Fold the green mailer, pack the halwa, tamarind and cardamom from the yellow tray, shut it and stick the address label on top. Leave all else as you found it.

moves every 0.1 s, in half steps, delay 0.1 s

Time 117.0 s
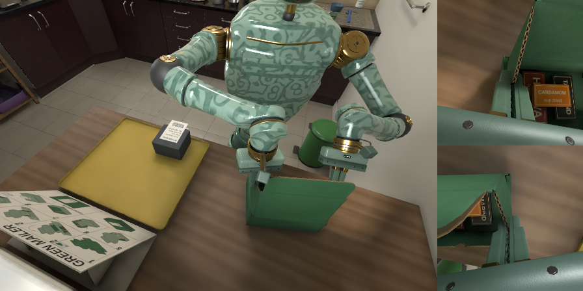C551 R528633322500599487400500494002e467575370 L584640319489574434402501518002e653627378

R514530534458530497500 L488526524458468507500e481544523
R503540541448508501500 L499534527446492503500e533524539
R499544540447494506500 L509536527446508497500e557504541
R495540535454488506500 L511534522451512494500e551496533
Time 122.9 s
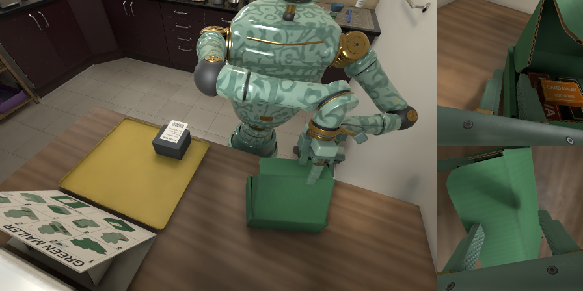C551 R564625328499597476495476403070e496573365 L590650332484541410403508521020e671622391

R499506504497500500500 L558486462548554449500
R498506506497500500500 L534484448548550444500
R498508506 L519486438548548436500e449426413
R499510507497500500500 L499492428548552434500e411438387
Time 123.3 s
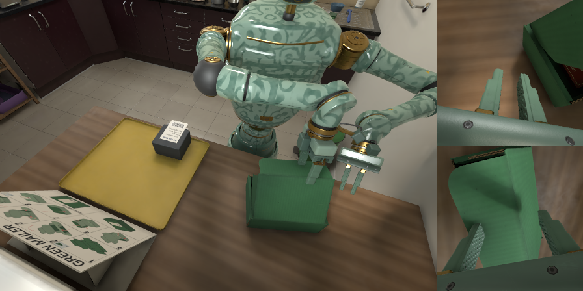C551 R564627328499597474495474404070e495573365 L603649324475575439425525561020e680598391

R499510507 L481496415544556435500
R499508507497500500500 L455506410536560452500
R499510507496500499500 L431518407525560472500
R501508506494500501500 L415528411517554485500
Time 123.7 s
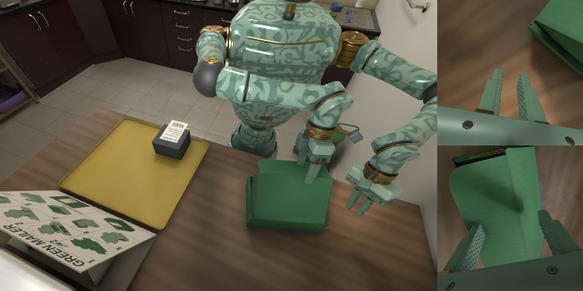C551 R564628330499596472495472404070e495574365 L600649307494596472468525592020e658589369

R499508507 L407534421512548492500
R499510507497500500500 L398542451507536495500
R499512507496500499500 L388552487503518497500
R499516507494500501500 L396552514
